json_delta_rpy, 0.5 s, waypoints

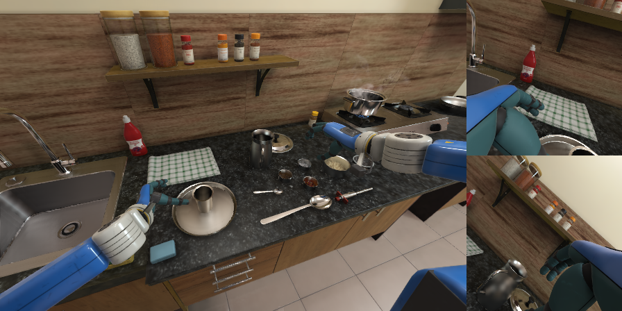R 561 -342 1084, 52 16 -84, 80 25 55, 58, tips 15 10 124, 21 83 125, 4 83 125. L 536 117 974, 53 -64 -56, -77 -64 0, 96, tips 15 12 123, 21 -106 124, 4 -106 126. Base. Head -9 38. Camera 138 -14 1419, 77 -12 -62, -15 -99 0

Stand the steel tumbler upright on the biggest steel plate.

{"done": true}
